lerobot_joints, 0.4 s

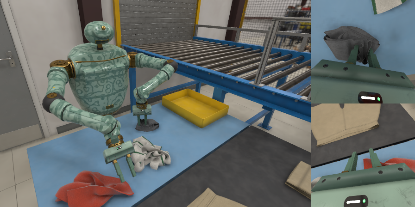R joints 89 25 -87 61 -156 56 45, 786 -221 106, 78 -7 -63, -9 -100 0, 36. L joints 103 25 -112 109 -120 84 32, 435 85 33, 0 2 -100, -49 -87 -2, 29. Torso joints 263. Base. Camera 1200 -436 655, -69 56 -46, 62 78 3
{"right_j1.pos": 88.6, "right_j2.pos": 25.4, "right_j3.pos": -87.3, "right_j4.pos": 60.7, "right_j5.pos": -156.4, "right_j6.pos": 55.8, "right_j7.pos": 45.4, "right_grip.pos": 33, "left_j1.pos": 103.2, "left_j2.pos": 24.6, "left_j3.pos": -111.5, "left_j4.pos": 109.3, "left_j5.pos": -119.5, "left_j6.pos": 84.2, "left_j7.pos": 31.8, "left_grip.pos": 26, "t1.pos": 263.0, "forward.pos": 0.0, "left.pos": 0.0, "turn_left.pos": 0.0}

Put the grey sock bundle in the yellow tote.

{"right_j1.pos": 88.5, "right_j2.pos": 25.4, "right_j3.pos": -87.3, "right_j4.pos": 60.7, "right_j5.pos": -156.5, "right_j6.pos": 55.9, "right_j7.pos": 45.4, "right_grip.pos": 33, "left_j1.pos": 102.8, "left_j2.pos": 23.0, "left_j3.pos": -110.8, "left_j4.pos": 109.7, "left_j5.pos": -119.8, "left_j6.pos": 84.6, "left_j7.pos": 33.8, "left_grip.pos": 43, "t1.pos": 263.0, "forward.pos": 0.0, "left.pos": -0.2, "turn_left.pos": 0.0}
